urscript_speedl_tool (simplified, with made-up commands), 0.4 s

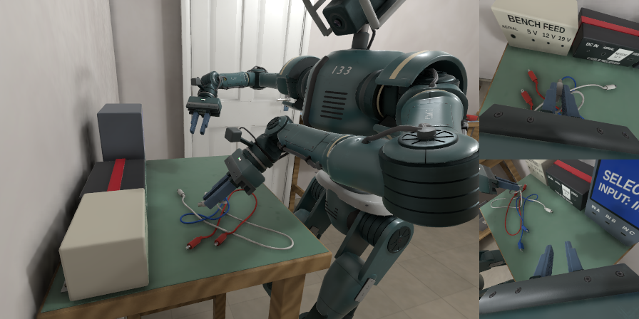R -130 205 853, -14 71 -69, -98 0 20, 24. L -50 274 503, -71 69 -15, -23 -2 97, 12. Base. Camera 1238, 2 33 94, 100 -5 0

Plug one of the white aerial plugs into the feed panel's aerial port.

right: speedl(in_tool([0.000, 0.000, 0.000, 0.00, 0.00, 0.00]), a=5)
right: rq_move(200)
left: speedl(in_tool([0.035, -0.210, 0.055, 0.06, 0.00, -0.05]), a=5)
left: rq_move(254)
set_base([0.000, 0.000, 0.000])
